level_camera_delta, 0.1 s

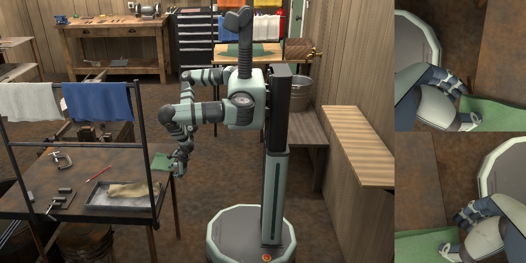R -160 1013 1574, -76 53 -36, 49 85 22, 36, tips 13 14 105, 18 63 105, 4 63 105, -10 63 102. L -173 1012 1455, -67 53 51, -42 -85 33, 34, tips 13 -14 104, 17 -60 105, 3 -62 105, -10 -62 102. Base. Camera 1724, -2 47 88, 100 4 0

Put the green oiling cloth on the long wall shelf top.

R500500500500500500499t500502499i500500500m500500500r500500500 L500501500500500500499t500498500i500497500m500499500r500498500 B500500500
